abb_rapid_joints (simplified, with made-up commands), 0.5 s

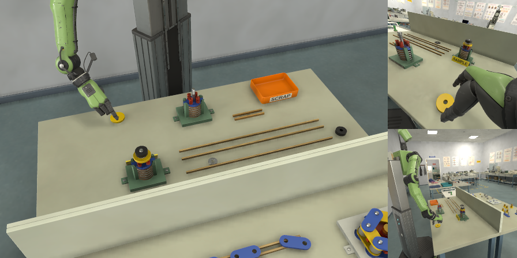R joints -52 37 56 39 69, 28 -445 851, 14 36 -92, 92 -39 -1, 48, tips 15 5 127, 14 92 127, 6 44 74, -10 40 66. Torso joints 936. Base. Camera 880 -999 1749, -44 53 -72, 78 63 -1
MoveAbsJ [-51.7,37.3,56.2,38.5,69.0], v10, fine, tool0;
g_MoveTo 48.2;
Set_thumb [14.8,4.8,126.5];
Set_index [14.4,92.3,126.9];
Set_middle [6.0,43.7,74.2];
Set_ring [-9.7,40.2,65.9];
Set_torso [935.9];
Set_base [0.0,0.0,0.0];

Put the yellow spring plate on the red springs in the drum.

MoveAbsJ [-51.2,36.9,55.6,38.6,68.8], v10, fine, tool0;
g_MoveTo 67.5;
Set_thumb [14.8,-6.2,123.8];
Set_index [15.0,101.2,124.5];
Set_ring [-9.7,40.2,65.5];
